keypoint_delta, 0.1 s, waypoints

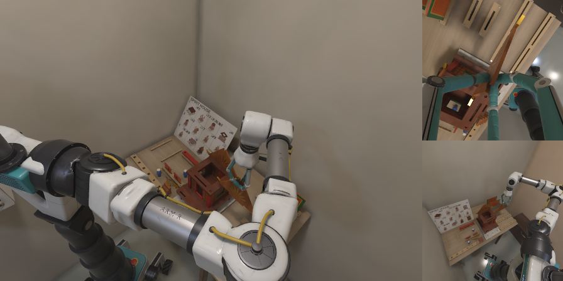R 152 677 470, 1 100 1, -74 1 -67, 2, tips 0 -10 199, 5 4 198, -4 4 199. Base. Camera 1037, 5 69 72, 100 -7 0

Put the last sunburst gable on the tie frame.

R377502582494500495501500501t500511496i489492495m511491495 B500501500
